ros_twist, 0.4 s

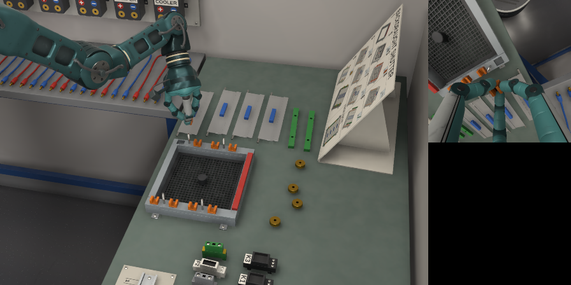R 535 53 102, 2 -2 -100, 34 94 -1, 10, tips 0 -16 152, 8 4 149, -13 8 152. Base. Camera -47 -961 1022, 41 63 -66, 82 -58 -4

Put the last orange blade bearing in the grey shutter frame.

twist: {linear: {x: -0.071, y: -0.004, z: -0.072}, angular: {x: -0.15, y: -0.09, z: -0.02}}
gripper: {position: 0.000}
thumb: {thumb_x: 0.000, thumb_y: 0.000, thumb_z: 0.000}
index: {index_x: 0.000, index_y: -0.003, index_z: -0.001}
middle: {middle_x: 0.000, middle_y: 0.000, middle_z: 0.000}
cmd_vel: {linear: {x: 0.000, y: 0.000}, angular: {z: 0.000}}
